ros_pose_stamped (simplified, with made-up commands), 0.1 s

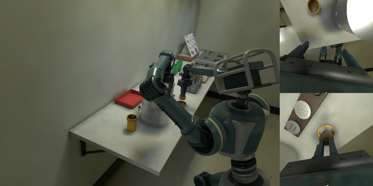R 579 -264 901, 0 0 -100, -12 -99 0, 16. L 380 171 1094, 0 0 -100, 0 -100 0, 110. Base. Camera -334 888 1574, 71 -56 -44, -59 -80 6
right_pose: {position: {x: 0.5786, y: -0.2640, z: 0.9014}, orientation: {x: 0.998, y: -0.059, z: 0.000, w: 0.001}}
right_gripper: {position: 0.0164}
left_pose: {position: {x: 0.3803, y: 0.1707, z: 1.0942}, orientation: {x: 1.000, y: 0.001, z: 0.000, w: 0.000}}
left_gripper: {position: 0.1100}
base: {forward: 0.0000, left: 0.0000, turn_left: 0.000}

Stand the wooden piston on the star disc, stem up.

right_pose: {position: {x: 0.5769, y: -0.2636, z: 0.8804}, orientation: {x: 0.998, y: -0.059, z: -0.001, w: 0.001}}
right_gripper: {position: 0.0083}
base: {forward: -0.0001, left: 0.0001, turn_left: 0.000}
